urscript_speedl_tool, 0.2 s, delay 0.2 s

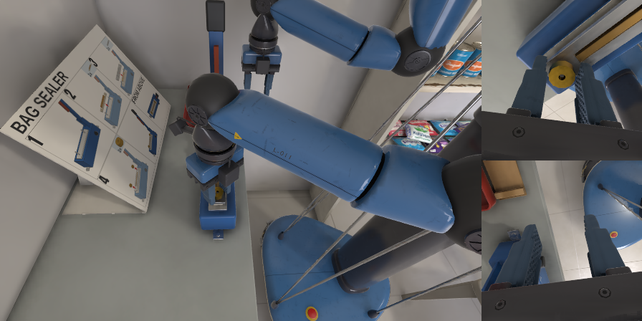R 66 372 582, 0 100 0, 100 0 6, 46. L -27 415 270, 0 100 0, 73 0 69, 32. Base. Camera 518, 4 76 65, 100 -5 0

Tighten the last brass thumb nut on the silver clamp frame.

speedl(in_tool([0.000, 0.000, 0.000, 0.00, 0.00, 0.00]), a=5) # right
rq_move(131) # right
speedl(in_tool([0.001, 0.000, -0.002, 0.00, 0.00, -0.01]), a=5) # left
rq_move(255) # left
set_base([0.000, 0.000, 0.00])
